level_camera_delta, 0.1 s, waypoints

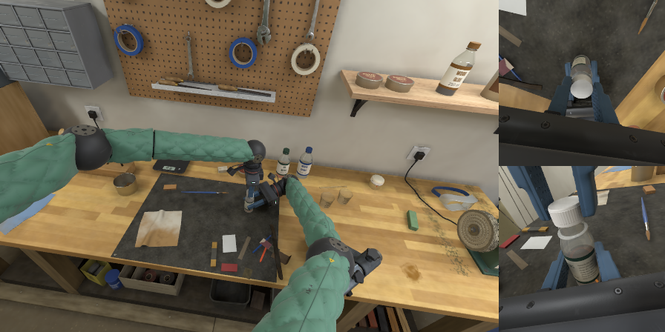R 49 801 674, -89 24 -38, -39 -1 92, 37. L 52 728 676, 0 100 0, -10 0 100, 31. Camera 850, 4 66 75, 100 -7 0

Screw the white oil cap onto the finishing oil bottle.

R500500500499500501492 L500504500501500500496
